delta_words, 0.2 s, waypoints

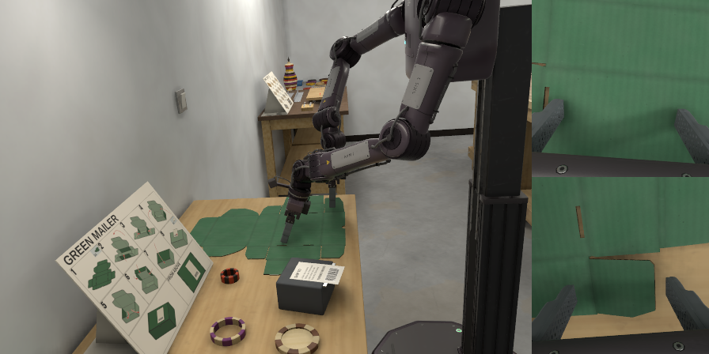R 171 601 1418, -7 100 -3, 16 4 99, 88. L 1 621 1252, -36 93 6, 16 0 99, 110. Base. Camera 639, -4 33 94, 99 11 0

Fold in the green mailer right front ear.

R left 1 down 18 near 3 tipnear 1 L right 4 down 17 near 4 tipright 1 B500500500
